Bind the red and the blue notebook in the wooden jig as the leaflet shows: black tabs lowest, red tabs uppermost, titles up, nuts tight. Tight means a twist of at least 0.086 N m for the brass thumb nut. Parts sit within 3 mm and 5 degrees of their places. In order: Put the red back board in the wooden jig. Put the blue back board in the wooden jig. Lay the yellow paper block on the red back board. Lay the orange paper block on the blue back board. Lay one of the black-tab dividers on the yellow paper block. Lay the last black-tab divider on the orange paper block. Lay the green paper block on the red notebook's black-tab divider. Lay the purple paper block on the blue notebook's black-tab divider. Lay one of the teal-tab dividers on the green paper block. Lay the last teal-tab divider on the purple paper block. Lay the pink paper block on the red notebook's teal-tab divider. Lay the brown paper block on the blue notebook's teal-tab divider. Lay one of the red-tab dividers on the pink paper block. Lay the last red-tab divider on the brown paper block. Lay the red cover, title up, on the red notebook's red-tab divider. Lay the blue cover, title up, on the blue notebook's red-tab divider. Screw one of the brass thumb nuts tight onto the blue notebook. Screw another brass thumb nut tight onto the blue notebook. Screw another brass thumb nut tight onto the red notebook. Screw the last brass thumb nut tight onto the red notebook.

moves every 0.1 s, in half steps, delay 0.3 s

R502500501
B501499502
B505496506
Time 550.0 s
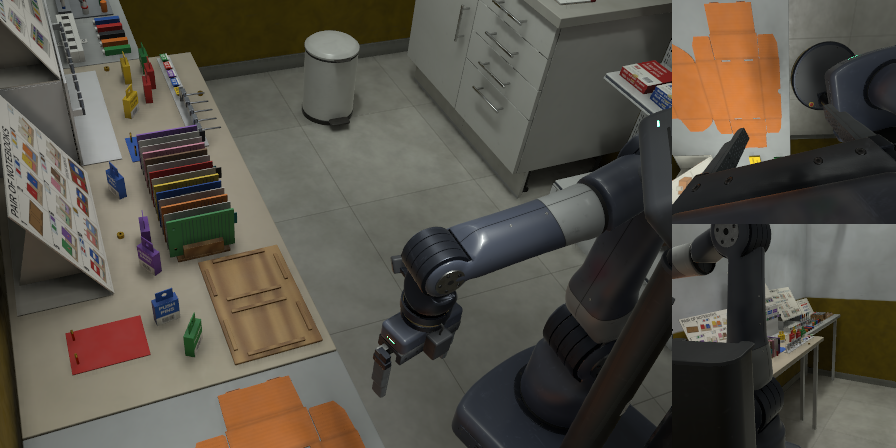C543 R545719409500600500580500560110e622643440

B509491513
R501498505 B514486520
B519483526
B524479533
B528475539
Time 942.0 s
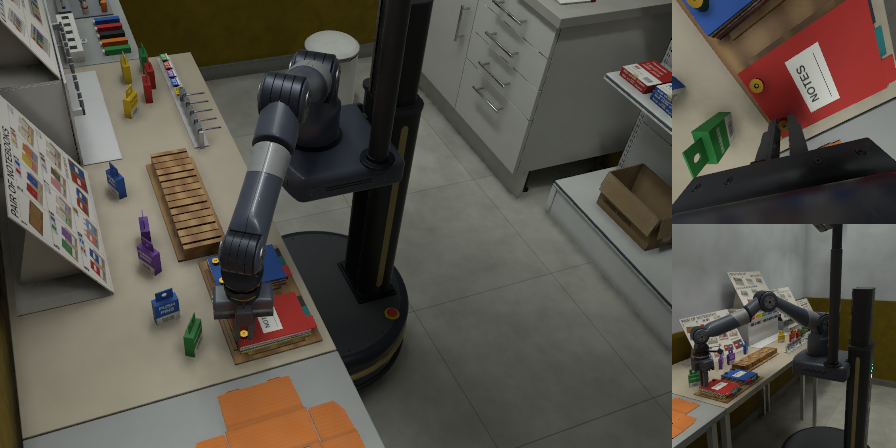C543 R478787474500600500600500508014e492698553

hold
R501504503500502500510
R501504503500502500508
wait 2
R505504503500478500500
R505504503500438500500
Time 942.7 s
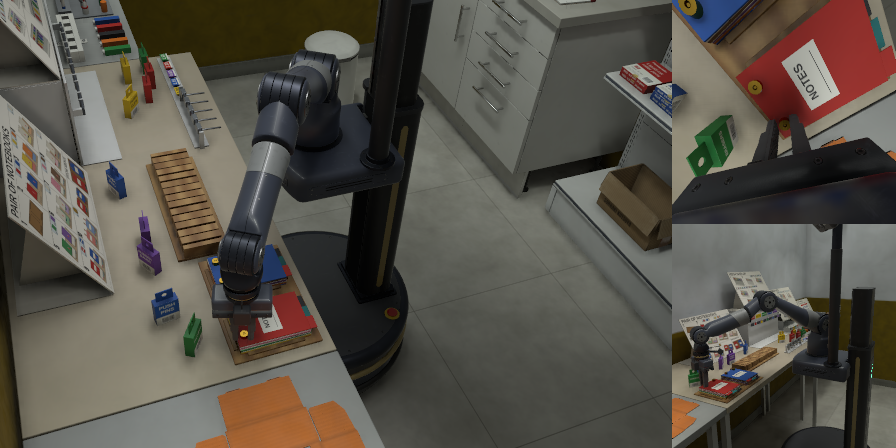C543 R477787474500600500600500506023e491698553

R502504504500408500500
R499504506500398500500
R496504507502396501500
R496504507502396501500
R495504504500396500500
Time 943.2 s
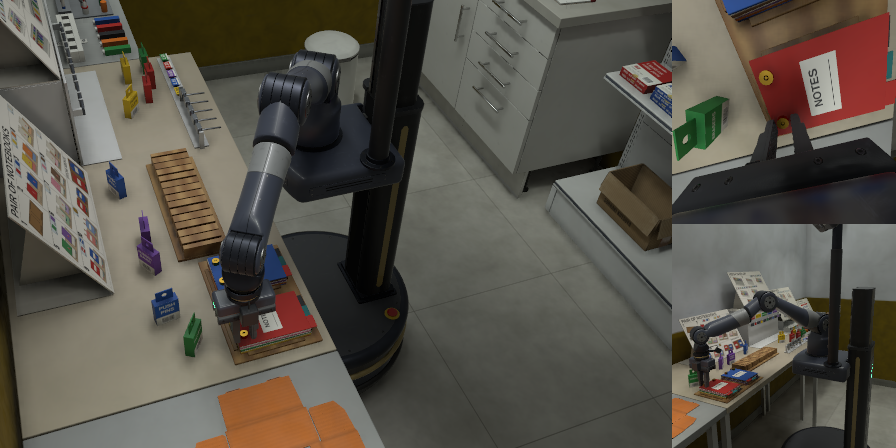C543 R478787474500600499585500553022e492698553

R494504506500396500500
R495504504500396500500
R496504502500396500500
R499504502500398500500
R501504503500396500500
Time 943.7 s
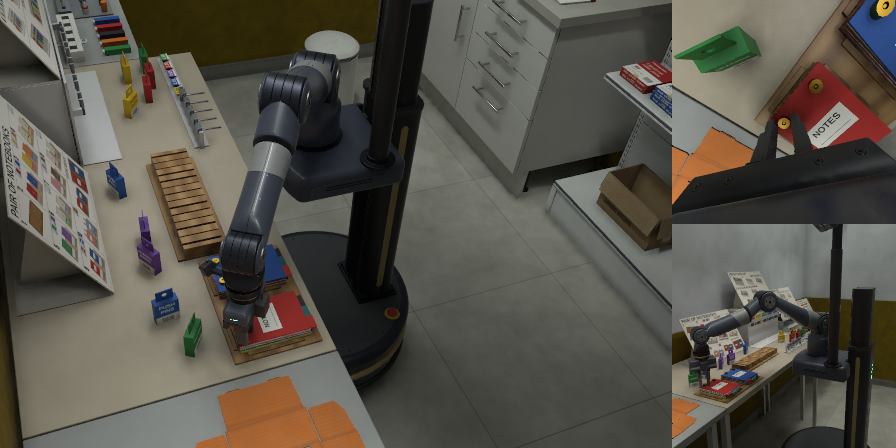C543 R478787475500600500504500600022e492698553

R501504503500396500500
R500504504500394500500
R500504504500418500478
R500504504500460500500
hold
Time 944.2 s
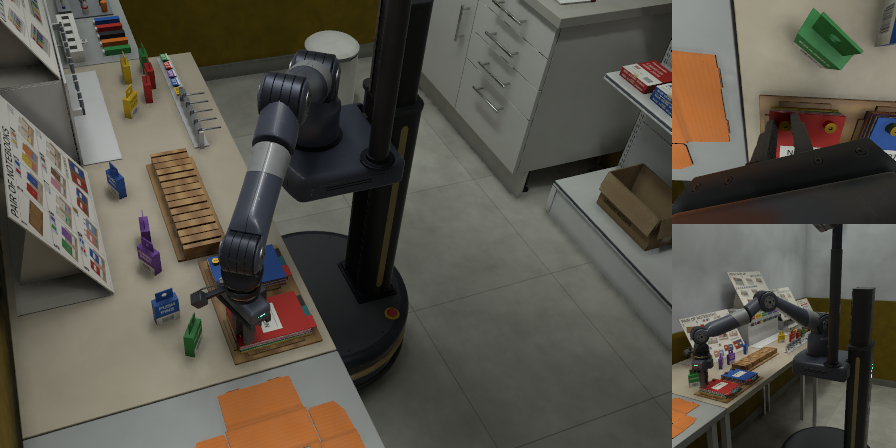C543 R478787474500600500420500560022e492698553

hold
R501504503500522500500
R501504503500564500500
R502504501502594501500
R500504500500602500500
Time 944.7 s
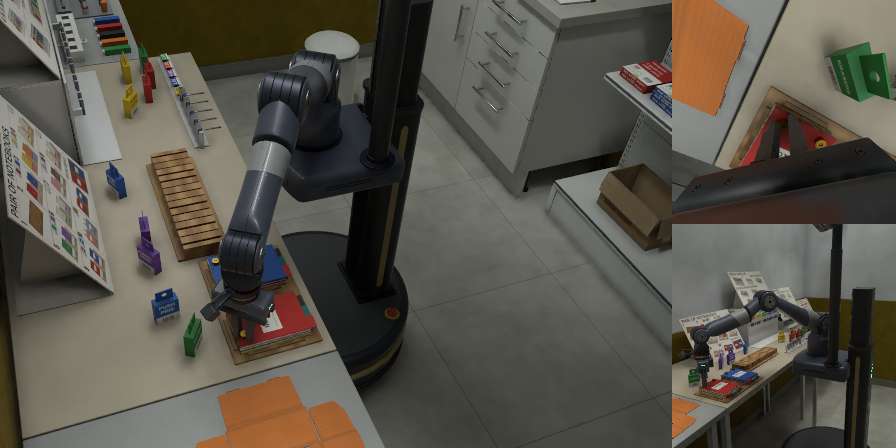C543 R478787474500600500407500536015e492698553

R500504500499606502500
R500504500499606502500
R500504500499606502500
R499504502500606500500
R499504502500606500500
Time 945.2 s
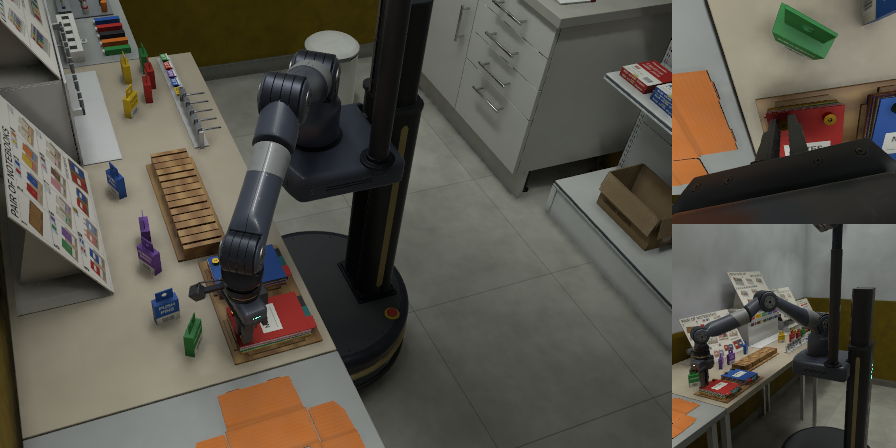C543 R478787475500600500466500594014e492698553

R499504502499606502500
R499504502499584502500
R499504502500542500500
R499504502500514500500
hold
